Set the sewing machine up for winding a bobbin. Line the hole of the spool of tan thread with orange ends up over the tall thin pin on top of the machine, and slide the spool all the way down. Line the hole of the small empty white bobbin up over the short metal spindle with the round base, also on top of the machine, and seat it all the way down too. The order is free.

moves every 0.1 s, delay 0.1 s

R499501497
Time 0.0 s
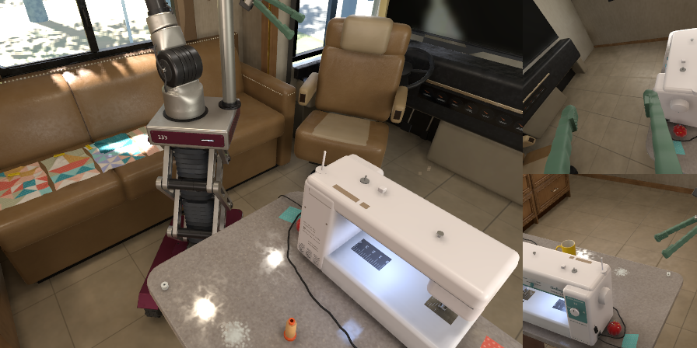C538 R529568507582552478465517408096e401514561

R497503493
R492509485501501502496
R487517476501502504500
R483523468501503504497
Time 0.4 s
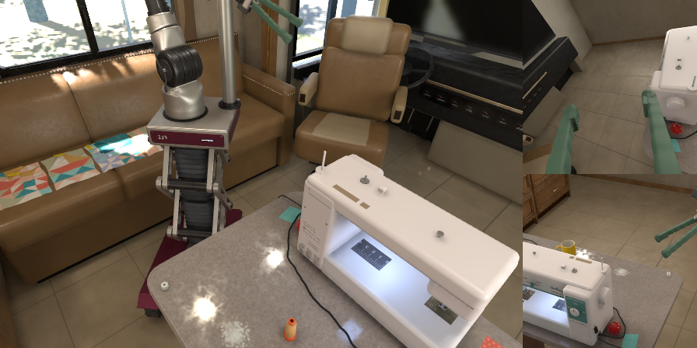C538 R527571503581554478463517408092e401514560

R480527463501503505500
R477529460501503506500
R477530459501503506500
R478531460501504506495
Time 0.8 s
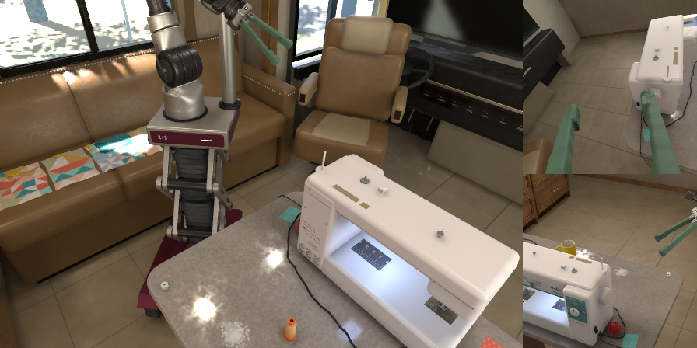C538 R517583488575561475458515410089e405511553

R477532460501504506500
R477532461501504506497
R477534461501505505500e506497486
R477534462501505505497e506497485
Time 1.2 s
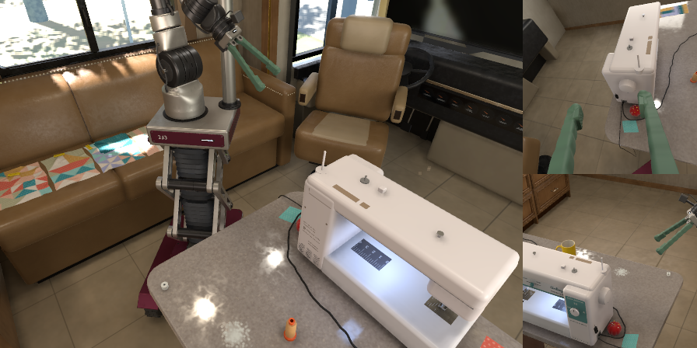C538 R507596471569567472453512413081e412508544

R476534463501505504500
R476534464501505504497
R475536465501506504500
R475536466500506503497
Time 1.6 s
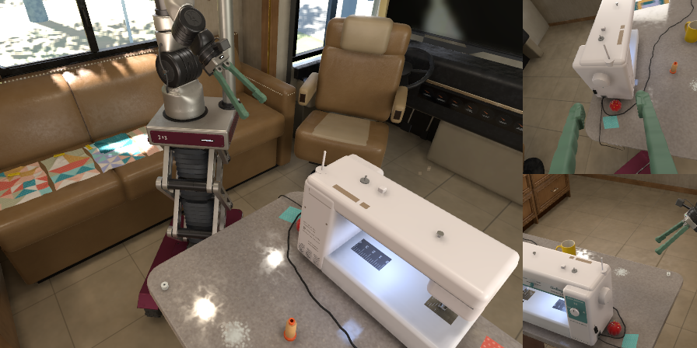C538 R496611456562572469446510416075e422506531

R476535467500507503500
R476535467500507502497
R474534468499507502500
R474533470498508502497
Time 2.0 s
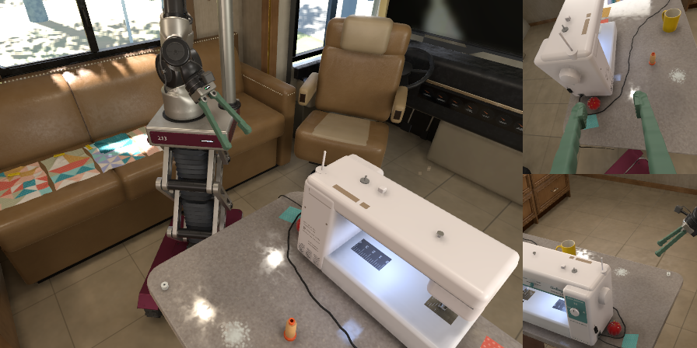C538 R485627442557574464438510422069e440507515

R474534473498508501500
R473535476497509501497
R473533480497509501500
R473533485497509501500e530534446
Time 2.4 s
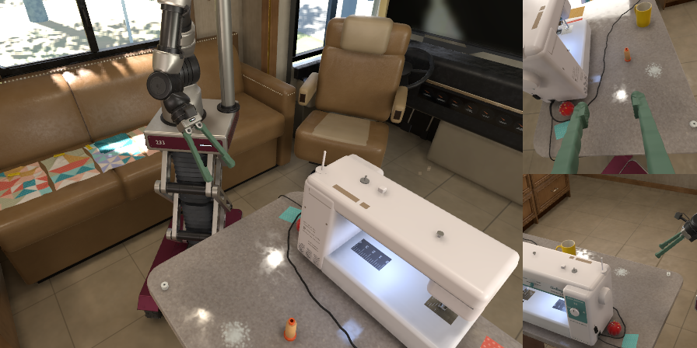C538 R473645427551575457429508430063e453514498

R475531491496509500500e527541441
R474534486497509500494e522548438
R472539476498509501500e514551440
R471540472498509501497e508551445
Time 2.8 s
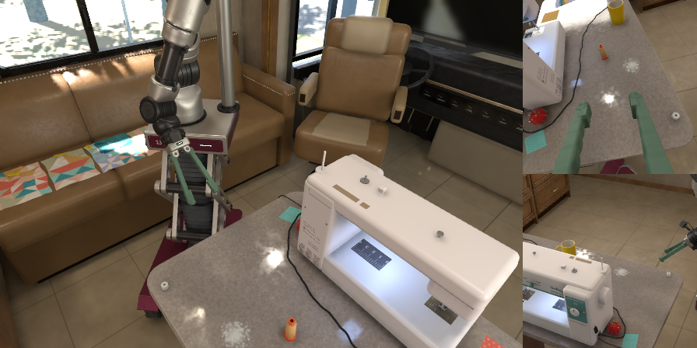C538 R461660420545573448421505439057e463529477

R471540474498510500500e503552450
R473539479498510500497e500553455
R474537483498510501500
R473538480498510501497
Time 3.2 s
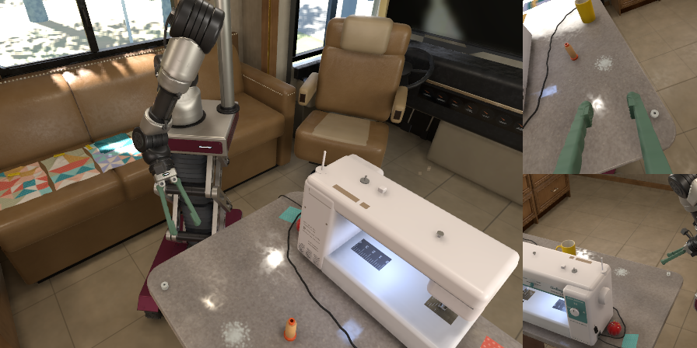C538 R449678408537572441413504451051e465549457

R473540477498510501500
R474540478499511501496
R477537481499511501500e496546479
R481535482499511501500
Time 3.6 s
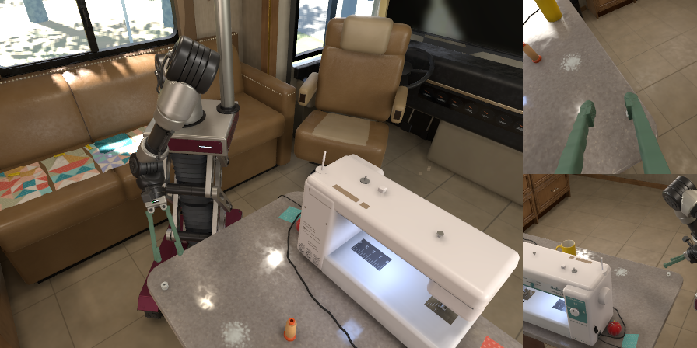C538 R438695398526571435406502465044e462568444

R486530484499510501500
R492521490499509501500
R496511497499506501500
R500503500500502501497
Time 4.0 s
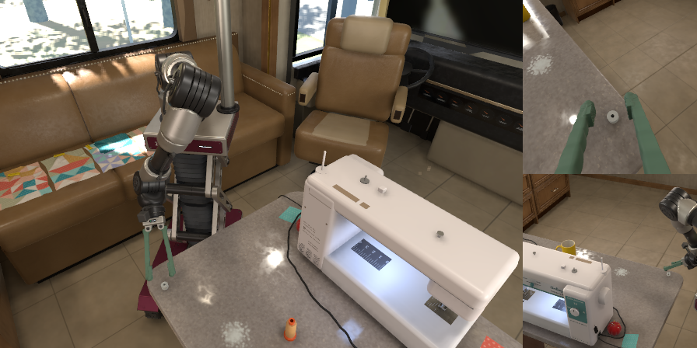C538 R432707392516571431403501478044e462582439

hold
hold
hold
hold
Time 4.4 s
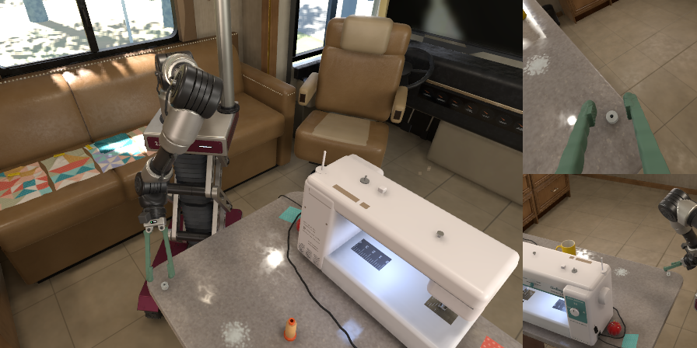C538 R432708392515571431402500478041e463583439

hold
hold
hold
R500499503
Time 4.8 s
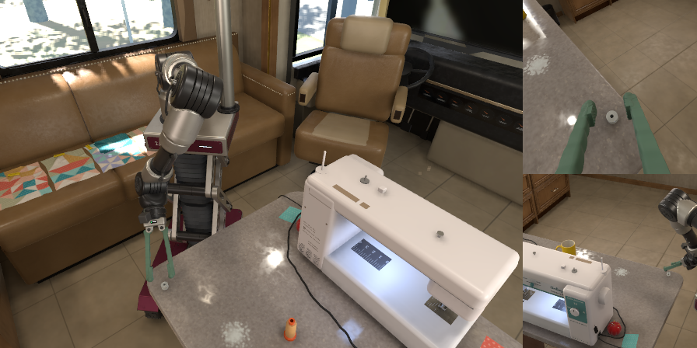C538 R432708392515571431402500478041e463582439

hold
hold
R501501502
R501507503
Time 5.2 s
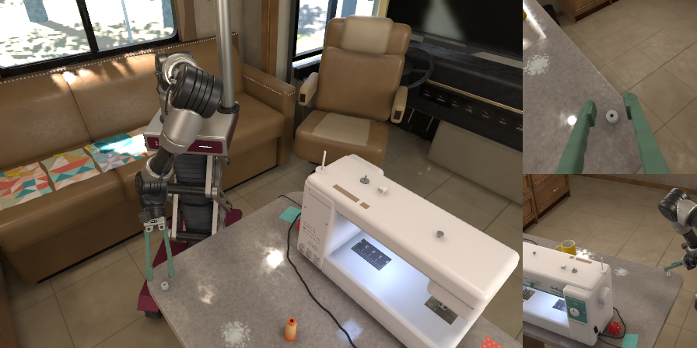C538 R432708392515571431402500478041e463582439

R502513504500500500497
R502517503
R502518502
R502514501e499521496
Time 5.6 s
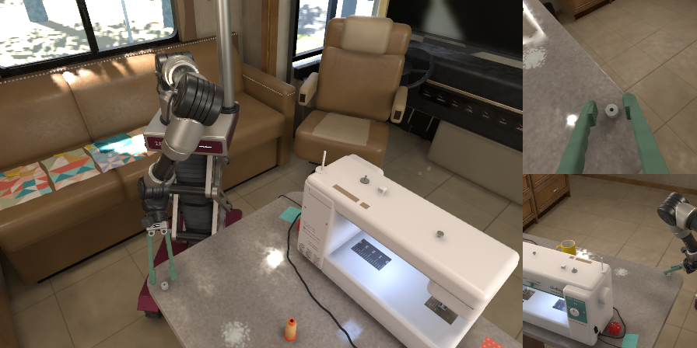C538 R433714393515571431402500478038e464587438

R502510500
hold
R500501502500500500497
R500499501500500500497
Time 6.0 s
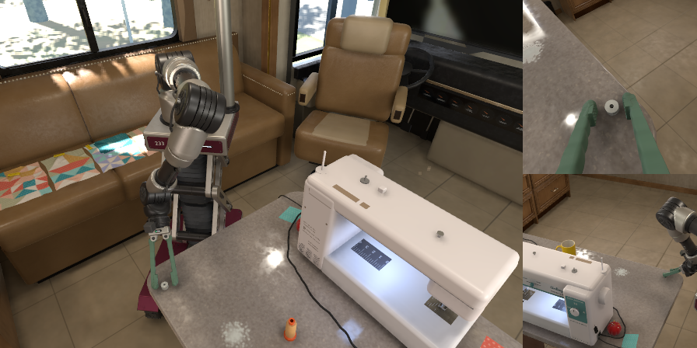C538 R433718393515571431402500478037e465592438

hold
hold
hold
R500499502499500500479
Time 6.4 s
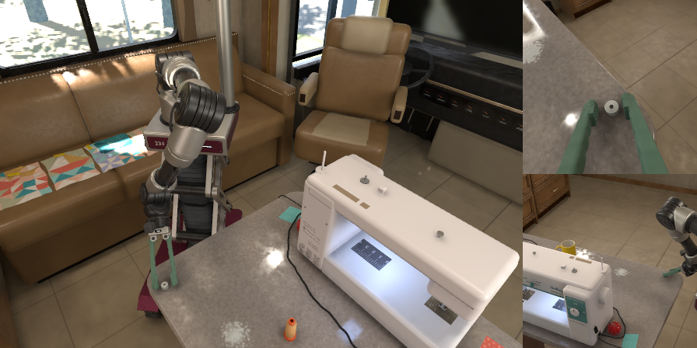C538 R433717393515571431402500478035e465592438

hold
hold
hold
hold
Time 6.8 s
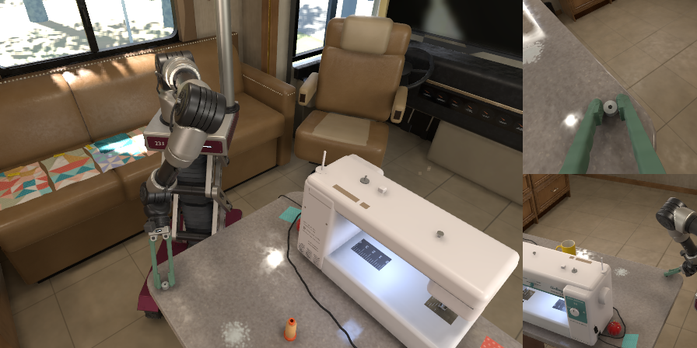C538 R433717393515571431402500478019e465593438

R500500502500500499490
hold
hold
R503489502501499501500
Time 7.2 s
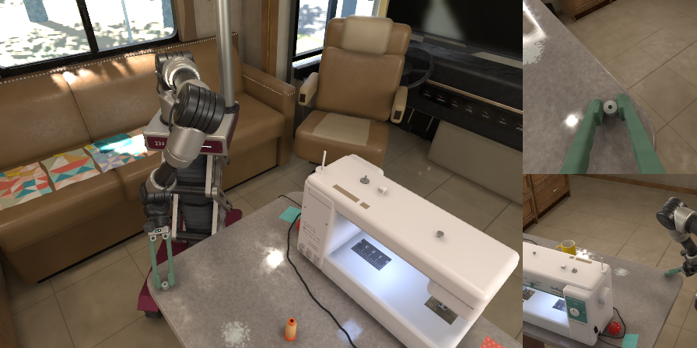C538 R433717393516570431402501478019e464593438

R507477502501497501500
R517467503501495500500
R527463504501493500500e509465513
R536462506501492500500e515463518
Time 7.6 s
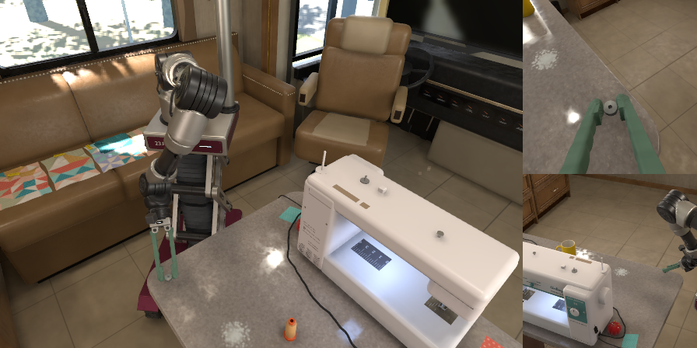C538 R438707393519571433404500473019e466583440

R541462507501492500500
R541463508501492500500
R541464509502492500500
R543464510501493500500
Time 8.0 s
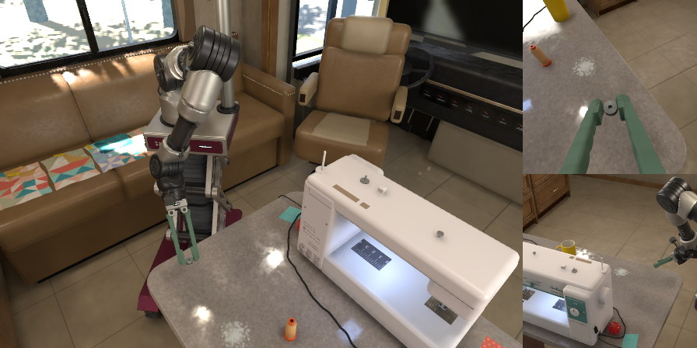C538 R455691396526573437408500462019e474565451

R543464511501493500500
R543465511501492500500
R542466510501493500500e501472525
R543466510502493500500e499474524
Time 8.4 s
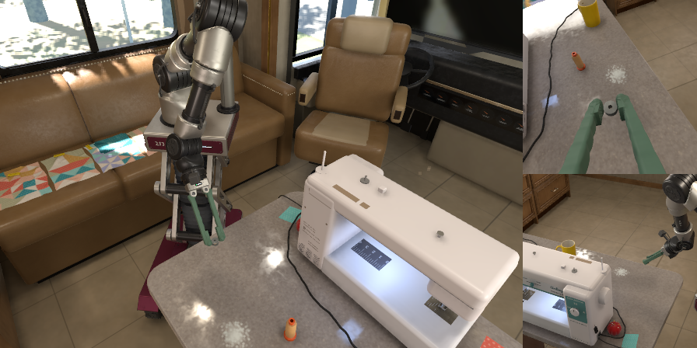C538 R474675400532574441412500452019e477547466

R544465510502493500500e493475522
R544465509501493501500e489477520
R543466509501493501500e487481516
R544466508501493501500
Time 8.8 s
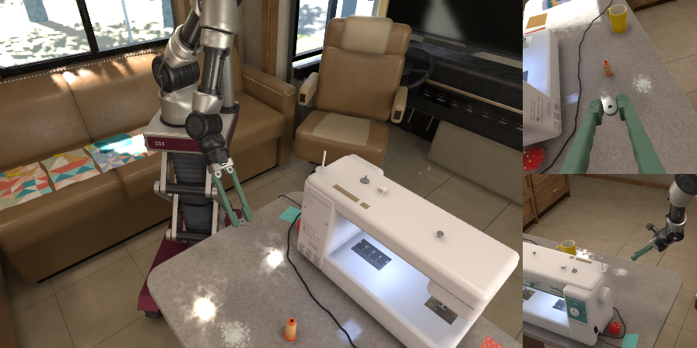C538 R492660403537575446418500443019e477532481

R544466508502493501500
R544468509502494500500
R543469509502494501500
R533477508501495501500
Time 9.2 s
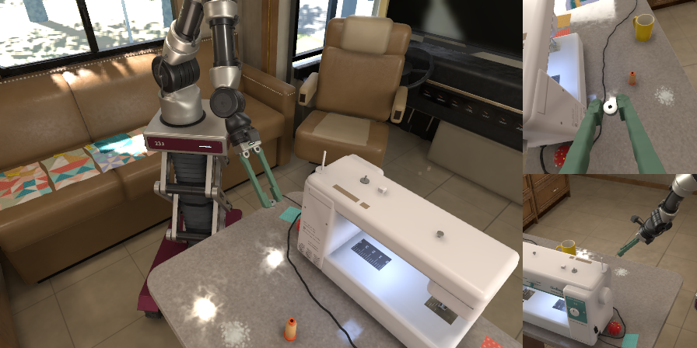C538 R512646406541578452423501436019e470523492

R523485506500496500500
R518491506500497500500
R518493508501497501500
R518492509501497501500e479506472
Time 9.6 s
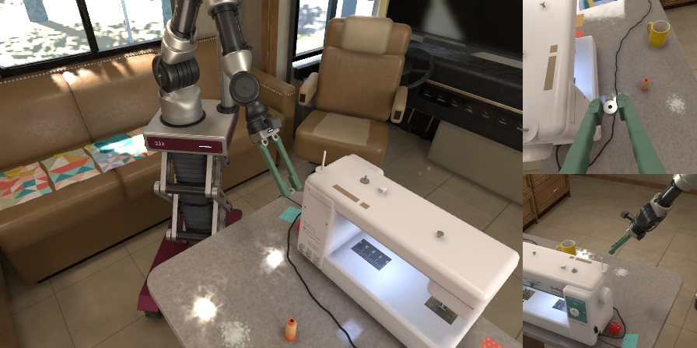C538 R522638407542579455427500432019e464520493

R516490506500497500500e495507483
R515492506e515508496
R516495509501497500500e526508503
R518492509e527509504
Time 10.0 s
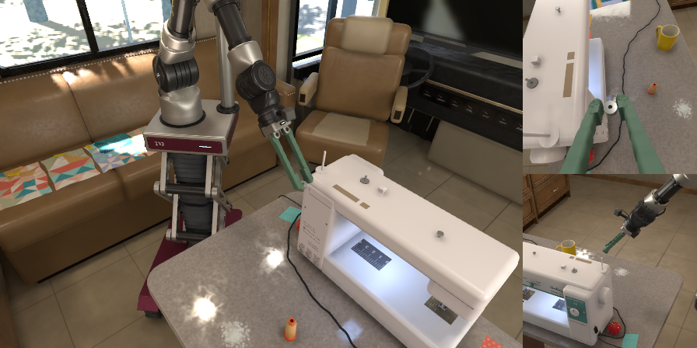C538 R530634408544579456429501429019e461519492

R516491507500498501500
R520490507500497501500
R534485512501494500500
R544483518500492500500
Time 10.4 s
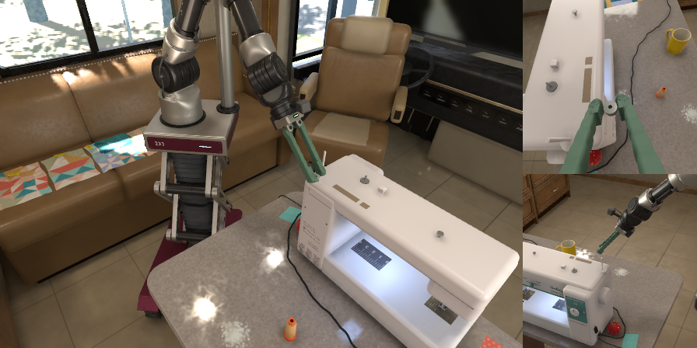C538 R536630410545579459432500427019e469520499

R548488525498489499500
R545497527497488497500
R533504521497489495500
R522507515496490493500e489510462
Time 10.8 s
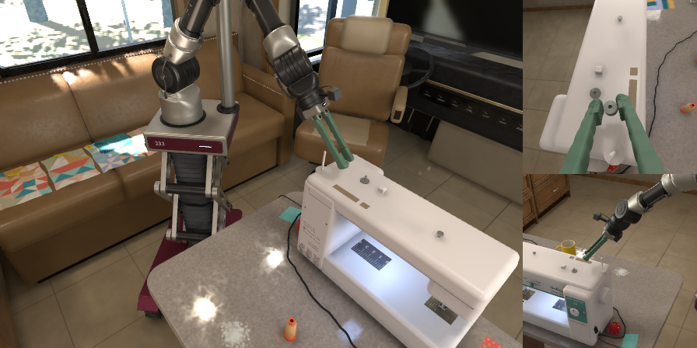C538 R558627421553577465446499416019e476522502

R514507510496492493500e487510460
R509506505497494494500e490512464
R505504502498496496500e496511473
hold
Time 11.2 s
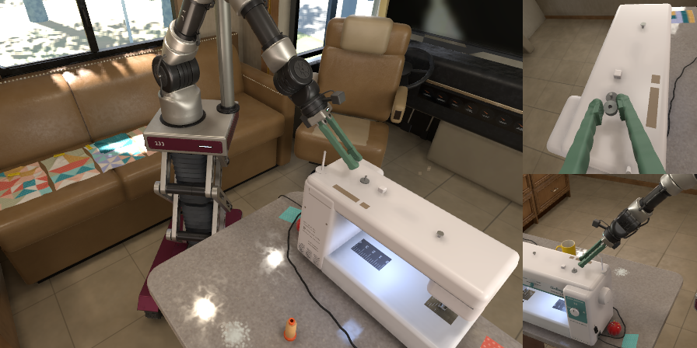C538 R563630424562572468455500411019e470523492

hold
hold
hold
R499503503
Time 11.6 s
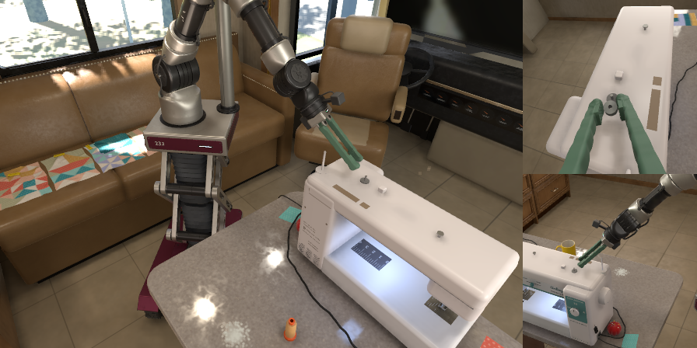C538 R563630423563571469456500410019e470523491

hold
hold
R500502504500500500500
hold
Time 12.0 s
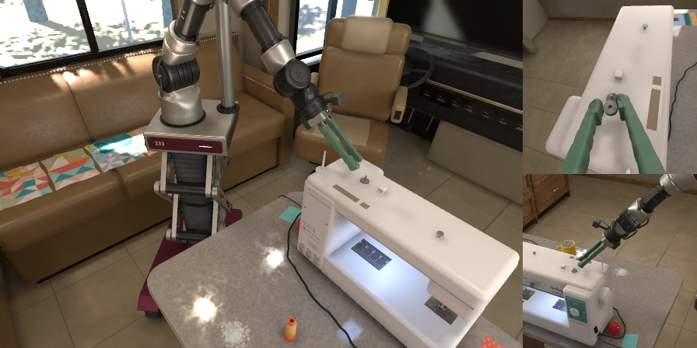C538 R563630423563571469456500410019e470523491

hold
hold
R505503499
R512503495
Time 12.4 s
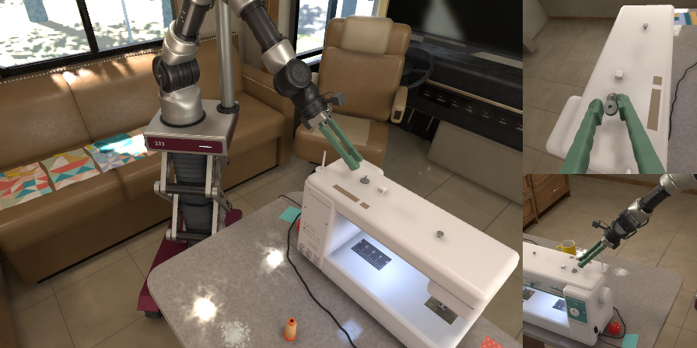C538 R564630423563571469456500410019e470523491

R515503492
R514503493
R508505497
R503506501
